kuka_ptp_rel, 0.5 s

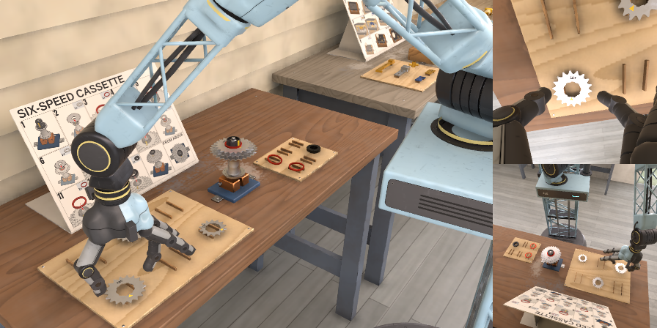R joints -66 51 -31 98 35 40 130, 567 479 48, 3 -2 -100, -38 -92 1, 77, tips 0 -51 176, 30 125 157, 0 48 178, -30 125 157. Torso joints 550. Camera 19 995 693, 42 -76 -50, -87 -49 0

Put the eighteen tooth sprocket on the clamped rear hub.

PTP_REL {A1 0.31, A2 0.06, A3 0.25, A4 -0.27, A5 0.32, A6 0.27, A7 -0.10}
